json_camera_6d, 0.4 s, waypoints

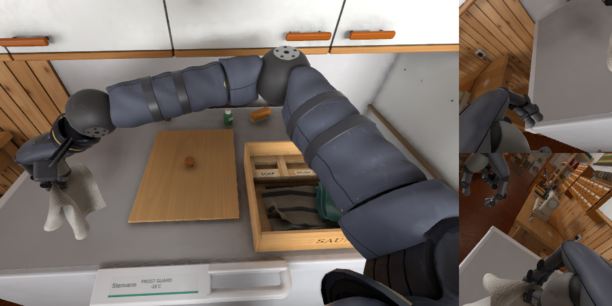R -361 61 434, -25 68 69, -97 -20 -16, 3, tips 15 35 125, 25 52 126, 7 55 126, -10 43 56, -22 42 51. L -522 206 325, 1 71 70, 45 62 -64, 36, tips 15 -22 124, 24 -73 126, 7 -72 125, -10 -40 66, -21 -40 59. Base. Head -27 45. Camera 547, -1 -71 -70
{"right": {"position": [-0.361, 0.061, 0.434], "rotation": [-0.030, 0.707, -0.707, -0.968, -0.197, -0.156], "gripper": 0.003, "thumb": [0.015, 0.035, 0.125], "index": [0.025, 0.052, 0.126], "middle": [0.007, 0.055, 0.126], "ring": [-0.010, 0.043, 0.056], "little": [-0.022, 0.042, 0.051]}, "left": {"position": [-0.522, 0.206, 0.325], "rotation": [0.891, -0.320, 0.321, 0.453, 0.621, -0.639], "gripper": 0.036, "thumb": [0.015, -0.022, 0.124], "index": [0.024, -0.073, 0.126], "middle": [0.007, -0.072, 0.125], "ring": [-0.010, -0.040, 0.066], "little": [-0.021, -0.040, 0.059]}, "base": [0.000, 0.000, 0.000], "head": [-0.471, 0.784]}

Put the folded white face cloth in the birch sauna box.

{"right": {"position": [-0.270, 0.032, 0.418], "rotation": [-0.017, 0.705, -0.709, -0.960, -0.210, -0.186], "gripper": 0.000, "thumb": [0.022, 0.082, 0.098], "index": [0.016, 0.026, 0.113], "middle": [0.004, 0.032, 0.112], "ring": [-0.010, 0.042, 0.056], "little": [-0.021, 0.041, 0.052]}, "left": {"position": [-0.521, 0.205, 0.325], "rotation": [0.891, -0.320, 0.321, 0.453, 0.622, -0.638], "gripper": 0.036, "thumb": [0.015, -0.022, 0.124], "index": [0.024, -0.072, 0.126], "middle": [0.007, -0.072, 0.125], "ring": [-0.010, -0.040, 0.066], "little": [-0.022, -0.040, 0.059]}, "base": [0.000, 0.000, 0.000], "head": [-0.470, 0.784]}
